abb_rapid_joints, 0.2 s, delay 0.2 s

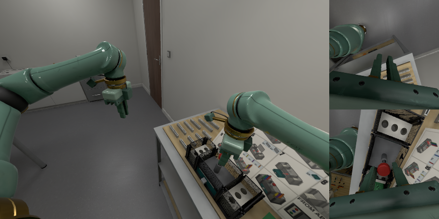R joints 85 21 -69 103 135 -139 -128, 453 -67 164, 0 -1 -100, 98 -17 0, 39. L joints 113 66 -86 111 150 -132 15, 432 333 253, 0 0 -100, 98 18 0, 13. Torso joints 306. Base. Camera 160 35 521, 76 33 -56, 39 -92 0
T_ROB_R: MoveAbsJ [85.1,21.1,-68.9,102.9,134.7,-139.5,-128.3], vmax, fine, tool0;
T_ROB_R: g_MoveTo 38.8;
T_ROB_L: MoveAbsJ [112.7,66.0,-85.5,111.1,150.0,-131.6,15.5], vmax, fine, tool0;
T_ROB_L: g_MoveTo 12.8;
Set_torso [306.3];
Set_base [0.0,0.0,0.0];

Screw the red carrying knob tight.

T_ROB_R: MoveAbsJ [85.1,21.0,-68.9,102.8,134.7,-139.5,-128.4], vmax, fine, tool0;
T_ROB_R: g_MoveTo 0.0;
T_ROB_L: MoveAbsJ [112.7,66.0,-85.5,111.1,150.0,-131.6,15.4], vmax, fine, tool0;
Set_base [0.1,0.0,0.0];
